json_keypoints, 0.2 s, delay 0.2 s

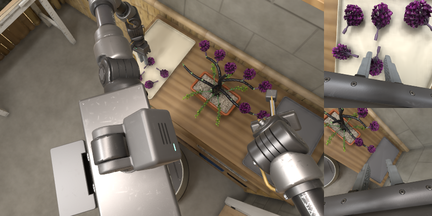R 479 8 1293, 47 28 -84, 88 -6 48, 36. L 165 571 808, 2 -38 -93, -55 77 -33, 27. Base. Camera 136 -67 1983, 4 28 -96, 96 -27 -4
{"right": {"points": [422.6, -25.9, 1393.2, 454.8, 9.1, 1279.5, 503.9, 5.9, 1306.2]}, "left": {"points": [163.1, 616.7, 918.9, 152.5, 589.4, 800.1, 178.3, 552.9, 815.6]}, "base": [0.0, 0.0, 0.000]}

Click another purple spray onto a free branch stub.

{"right": {"points": [422.4, -25.8, 1393.2, 454.7, 9.2, 1279.6, 503.8, 5.9, 1306.2]}, "left": {"points": [164.8, 605.5, 888.8, 152.9, 577.8, 770.2, 178.3, 541.1, 785.7]}, "base": [-0.1, 0.0, 0.000]}
